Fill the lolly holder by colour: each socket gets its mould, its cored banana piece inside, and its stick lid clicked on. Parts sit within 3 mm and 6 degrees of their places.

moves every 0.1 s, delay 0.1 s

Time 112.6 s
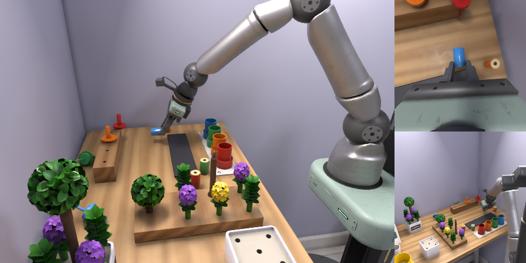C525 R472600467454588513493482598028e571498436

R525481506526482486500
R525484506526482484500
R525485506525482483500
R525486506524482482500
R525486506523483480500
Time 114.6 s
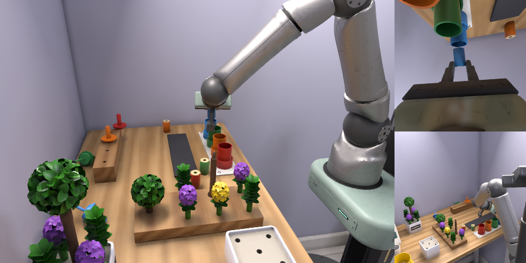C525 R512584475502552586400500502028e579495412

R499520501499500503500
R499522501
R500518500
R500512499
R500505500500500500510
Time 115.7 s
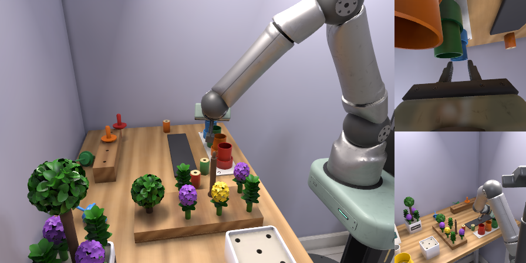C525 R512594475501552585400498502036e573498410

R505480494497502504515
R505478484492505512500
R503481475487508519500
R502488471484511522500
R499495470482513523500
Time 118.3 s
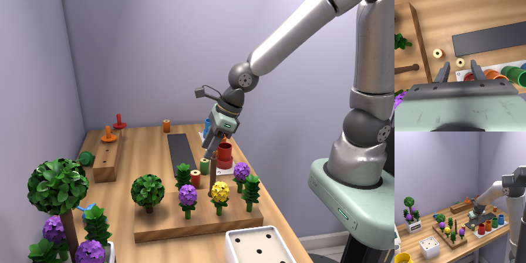C525 R506599419461592497492500600051e598487422

R497517500
R498513500
R499508500
hold
hold
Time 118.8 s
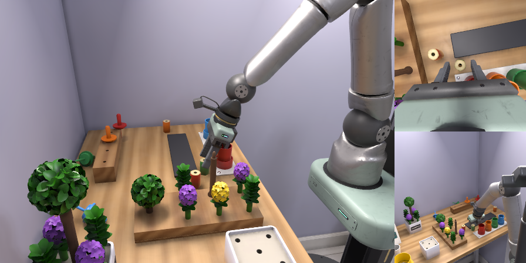C525 R505605419461592497492500600051e593488420

R500499500500500500473
hold
R500500500
hold
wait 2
R502493501500501500500
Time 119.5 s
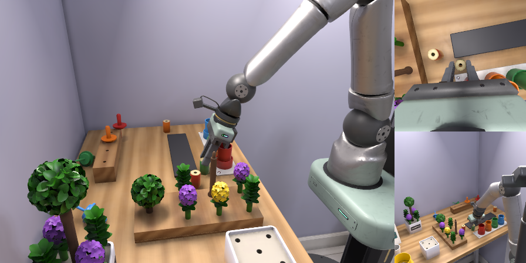C525 R505605419461592497492500600028e593488420

R503484504
R505473512500503500500
R506464519500505500500
R507459524500506500500
R506458526500507499500
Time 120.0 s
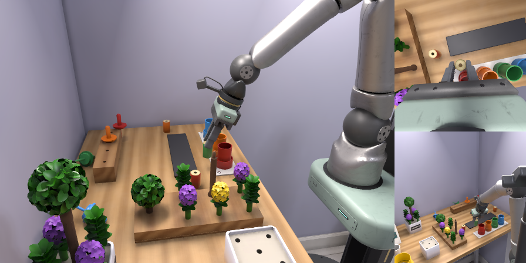C525 R508589427461592500499500600028e606485426

R505458527500507499500
R506458527500507500500
R506458527500507500500
R505458527500507500500
R505458527501507500500
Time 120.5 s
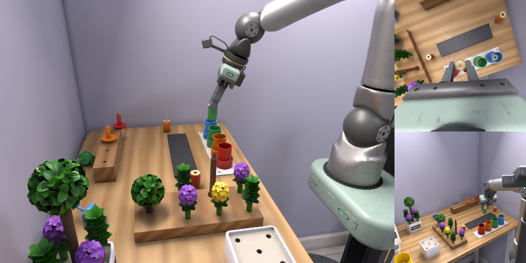C525 R511565442462592505513500599028e619484432

R506459527501507500500
R506465526500507500500
R505473526500507500500
R504489522500506500500
R503507518500505500500
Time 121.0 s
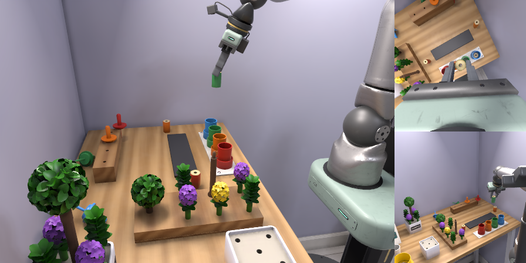C525 R514549457463592510527500596028e624484434

R502527512500503500500
R501541506501502501500
R500548502
R500548500500500500500
R500546500
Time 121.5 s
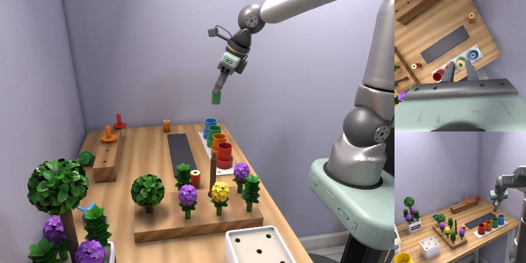C525 R514570460463592512529500596028e618484432

R501540500
R501530500
R500519500
R500509500
hold
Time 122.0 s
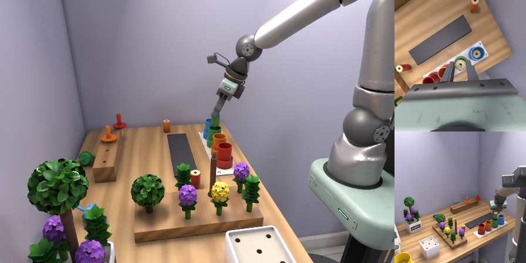C525 R514585460463592512529500596028e611484430

hold
hold
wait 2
R500511499
R499521499
R499522499
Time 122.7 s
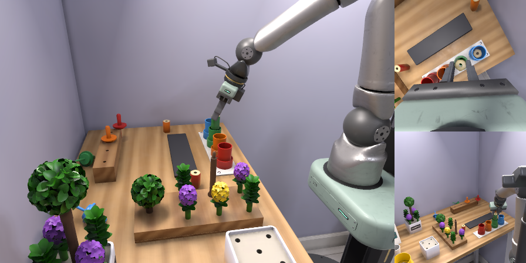C525 R514590459463592511529500596028e607485430

R500518500
R500512500
R500505500500500500510
R501501500500500500508
hold
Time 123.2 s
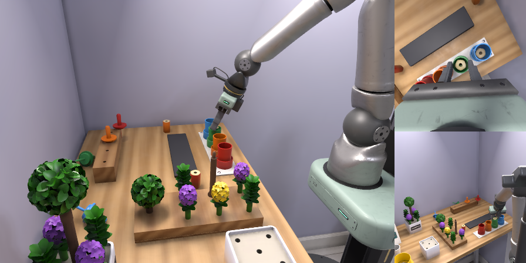C525 R514595459463592511529500596036e604485429

hold
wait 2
R495496505
R487491511500501500500
R474492519500502501500e476505495
R464495527500503501515
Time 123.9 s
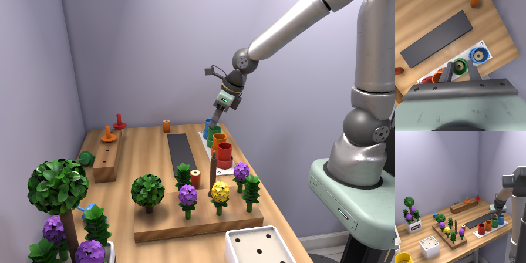C525 R510593463462592512530500595036e598486428

R457498530501503501500
R456500531501503502500
R456501530501503502500
R456502531501503502500
R459505528500502502500
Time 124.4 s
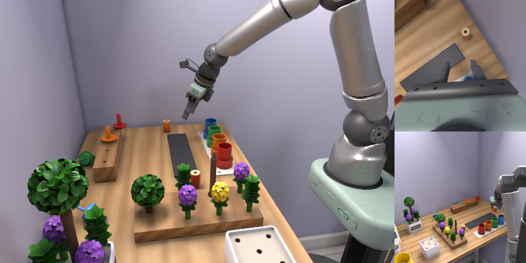C525 R487592479461591515536500593051e574496430

R464509525500502502500
R475511517
R486511509501501501500
R494506503
hold
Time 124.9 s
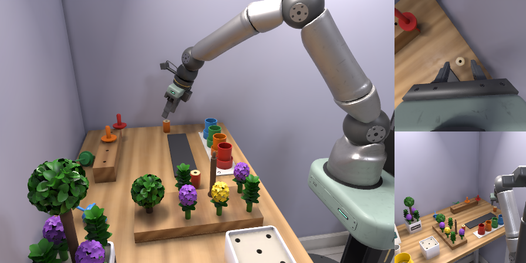C525 R472597489460590516538500592051e562503434

hold
hold
R498508501
R497516501
R497518501
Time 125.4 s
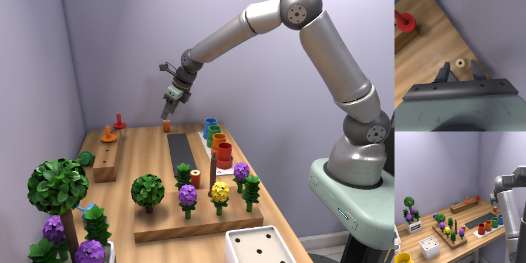C525 R471600489460590517538500592051e561505435

R498514501
R499508500
R500502500
hold
R500500501500500500473
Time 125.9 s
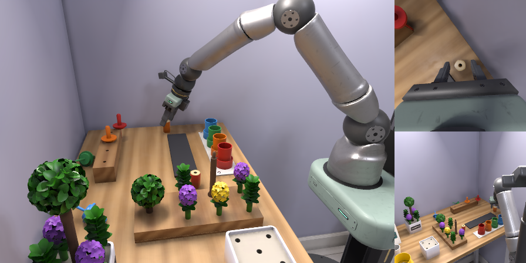C525 R471605490460590517538500592051e559506436

hold
R500500500
hold
hold
hold
R502489498
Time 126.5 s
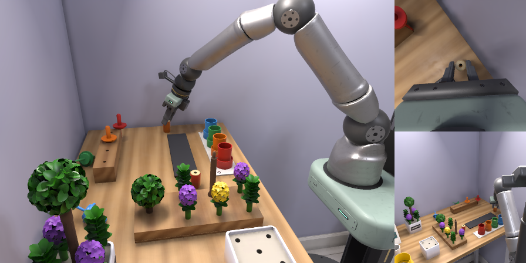C525 R471605490460590517538500592028e559506436

R505477495
R514471486500498500500
R523473476500496500500
R531477470500495500500
R534482467500495499500
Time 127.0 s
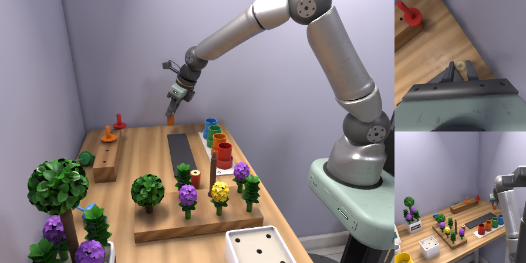C525 R479592482459590515534500594028e573496431

R534486466500495499500
R535489465499495499500
R535490465499495499500
R535490466500495500500
R535491465500495500500
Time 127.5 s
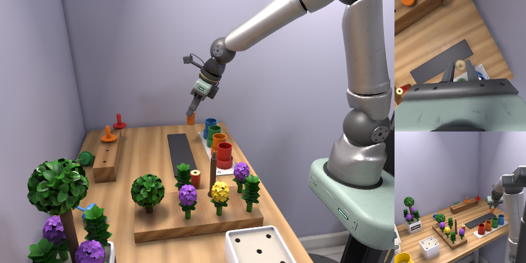C525 R498585463458590511525500597028e598486427

R535492465500495499500
R533495468500495499500
R529499472500496500500
R519505481500497500500
R510509490
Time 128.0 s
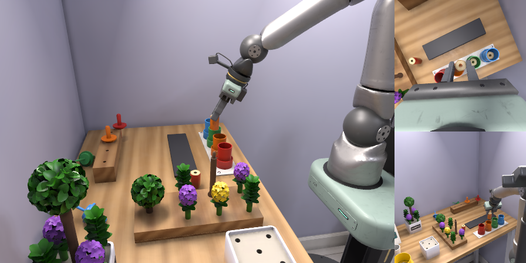C525 R515583446457590508517500599028e618484432

R504507495
hold
hold
hold
hold
R499510500
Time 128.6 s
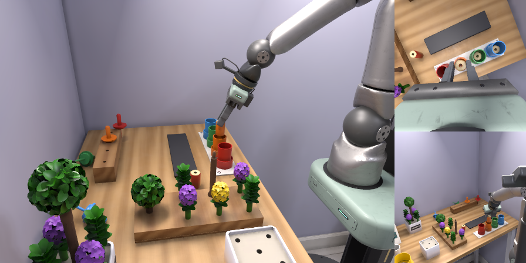C525 R517585444457590507516500599028e619484432

R499520500501500500500
R500522500
R501518500
R500512500
R500506500500500499510
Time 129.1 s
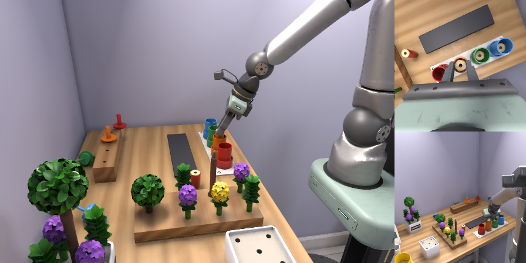C525 R517594444457590508516499599028e611484429

R500501500500500500507
hold
hold
R500500500
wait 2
R498493494500497499500
